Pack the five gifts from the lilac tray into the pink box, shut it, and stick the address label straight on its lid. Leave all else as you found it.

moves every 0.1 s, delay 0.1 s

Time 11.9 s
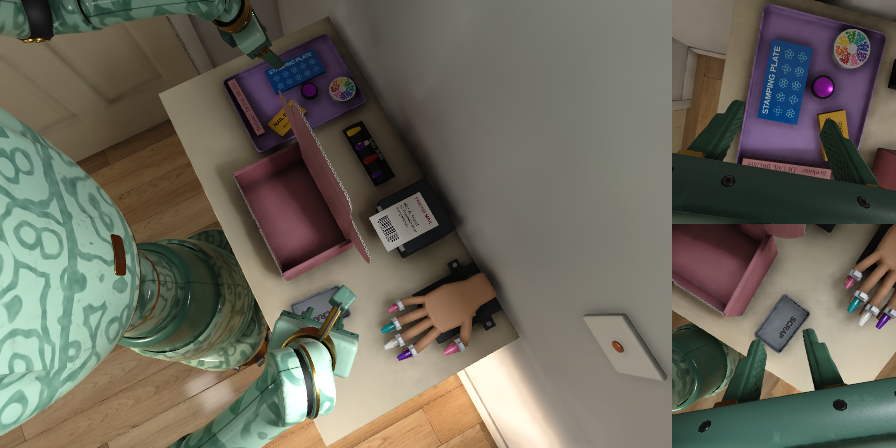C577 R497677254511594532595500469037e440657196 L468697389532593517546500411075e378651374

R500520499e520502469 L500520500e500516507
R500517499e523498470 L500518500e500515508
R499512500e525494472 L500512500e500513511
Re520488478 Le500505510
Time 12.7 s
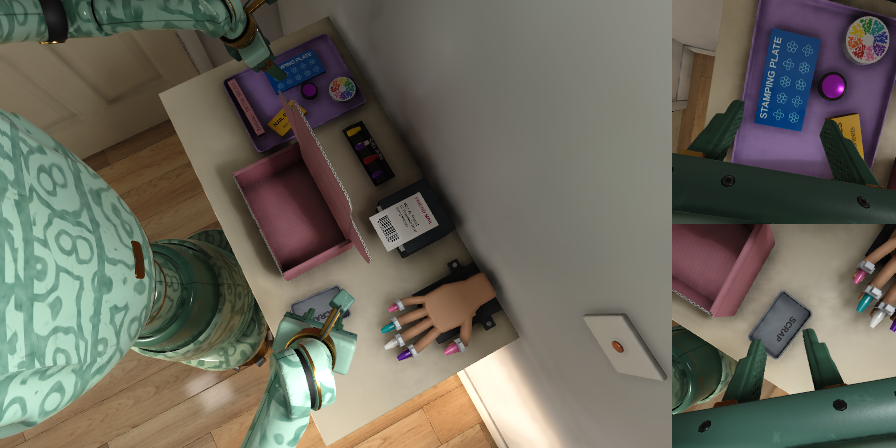C577 R496687254511594532595500469037e454655177 L468707389532593517545500411075e378659379

L503507501
L505514502
L508520503500499500500
L509523504
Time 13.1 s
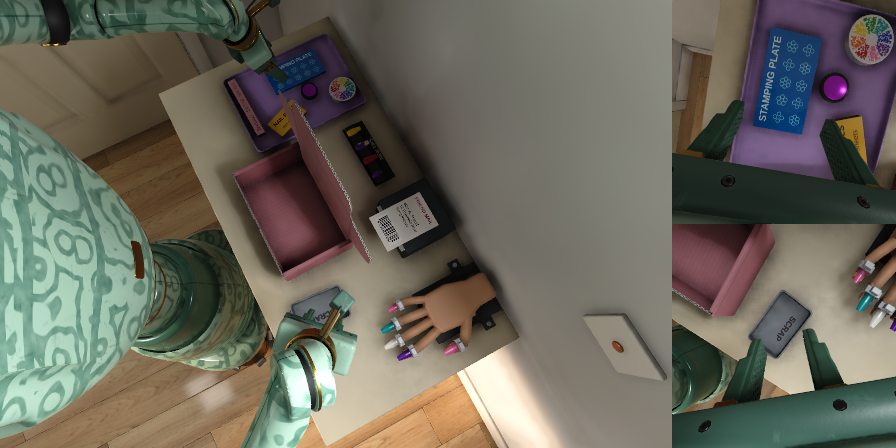C577 R496687254510594532595500469037e453655177 L469710389532593516545500411075e379660378

L508521503
L505516502
L502513501
L500512500
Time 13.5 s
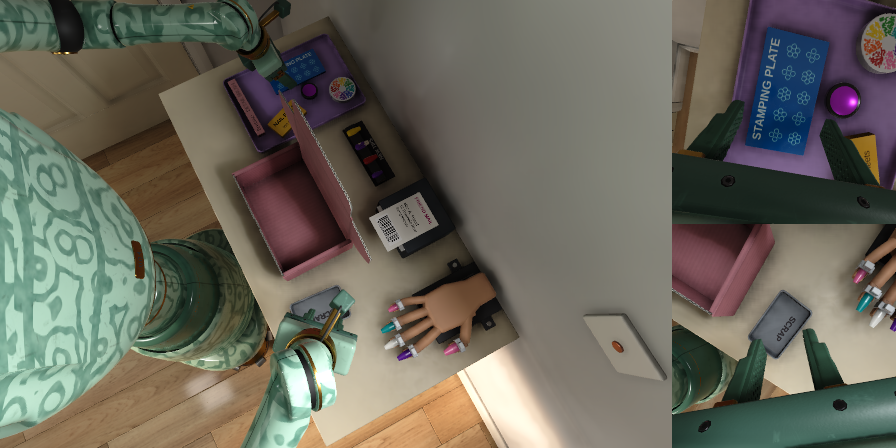C577 R496687254510594532595500469037e453655177 L473718391532593517546500411075e383662376

L500511500
L500509500
L499505500
L499502500
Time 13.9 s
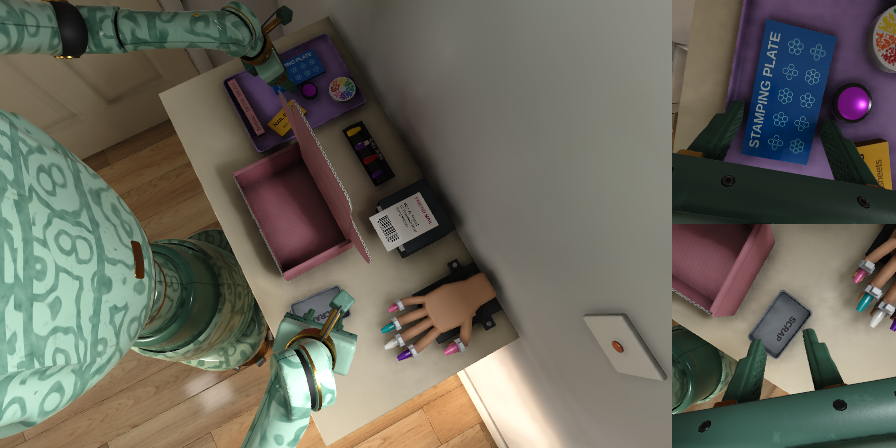C577 R496687254510594532595500469037e453655177 L473723391532593517546500411075e384663374

hold
hold
L500500500500500501496
L500499500
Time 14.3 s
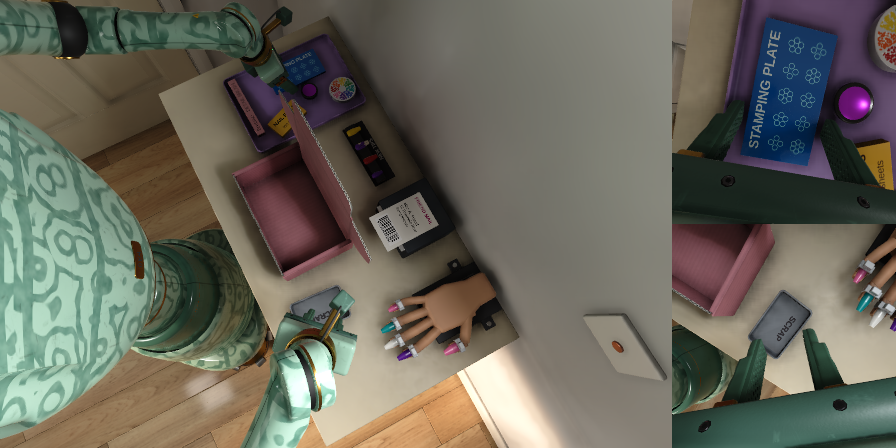C577 R496687254510594532595500469037e453655177 L473723391532593517546500411075e384663374

L500499500500499500496
hold
L499500500500500500496
hold
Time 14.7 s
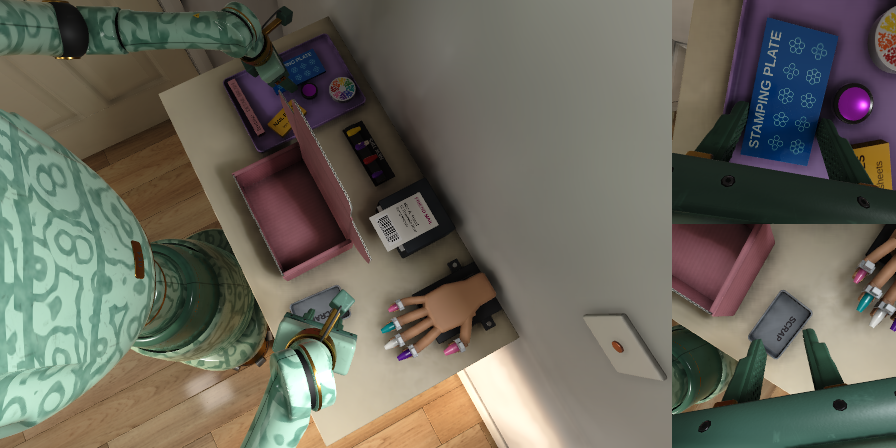C577 R496687254510594532595500469037e453655177 L473723391532593517547500412065e384663374

L500500500500500500496
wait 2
L499490500500500500506
L498479499
L493471495500502500500
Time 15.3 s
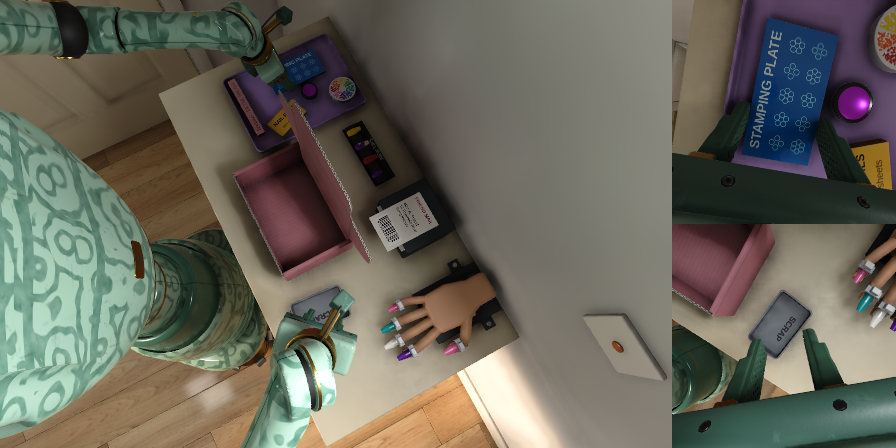C577 R496687254510594532595500469037e453655177 L473722391532593517547500412065e384663374

L486468490500505500500
L476470482500513500500
L467474475499521500500
L461477470499524500500
